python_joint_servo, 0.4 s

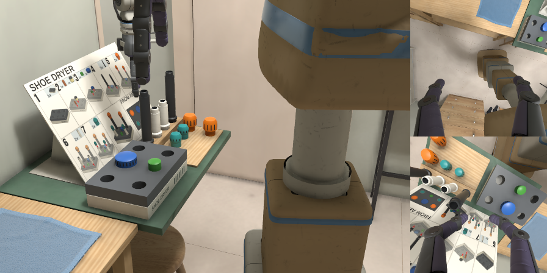R joints 84 43 -105 80 -69 -1 30, 420 -365 229, 1 1 -100, -13 99 0, 40, tips 0 -28 146, 0 28 147. L joints 128 36 -90 134 -84 38 -80, 266 222 502, 0 0 -100, 0 -100 0, 126, tips 0 75 146, 0 -74 147. Torso joints 665. Base. Camera 169 769 666, 5 -89 -45, -100 -6 -1
right.servo_j([1.462, 0.750, -1.841, 1.393, -1.205, -0.023, 0.516])
right.gripper.move(0.040)
right.move_thumb(0.000, -0.028, 0.146)
right.move_index(0.000, 0.028, 0.147)
left.servo_j([2.238, 0.636, -1.573, 2.343, -1.462, 0.656, -1.396])
left.gripper.move(0.126)
left.move_thumb(0.000, 0.075, 0.146)
left.move_index(0.000, -0.074, 0.147)
torso.move(0.665)
base.move(0.000, 0.000, 0.000)

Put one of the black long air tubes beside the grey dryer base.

right.servo_j([1.499, 0.856, -1.848, 1.372, -1.228, 0.016, 0.392])
right.gripper.move(0.041)
right.move_thumb(0.000, -0.029, 0.146)
right.move_index(0.000, 0.029, 0.147)
left.servo_j([2.238, 0.635, -1.573, 2.343, -1.463, 0.655, -1.396])
